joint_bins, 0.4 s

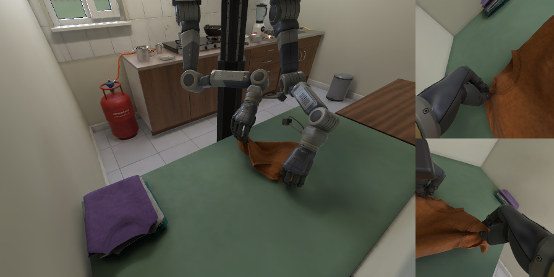R joints -18 36 -55 73 -18 -98 90, 480 59 891, 15 -8 -98, 89 -43 17, 0, tips 15 39 124, 22 51 126, 4 50 125, -13 47 122, -28 49 109. L joints 18 37 -17 50 39 -61 -54, 615 208 818, 0 0 -100, -77 64 0, 0, tips 15 -37 125, 20 -50 126, 5 -51 125, -13 -47 122, -28 -49 109. Torso joints 658. Base. Camera 1085 -16 1354, -79 -9 -61, -10 99 -2

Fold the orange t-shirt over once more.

130 126 126 133 125 127 126 0 128 128 128 128 128 128 128 128 128 128 128 128 128 128 128 131 125 129 140 130 122 127 0 128 128 128 128 128 128 128 128 128 128 128 128 128 128 128 128 128 128 128
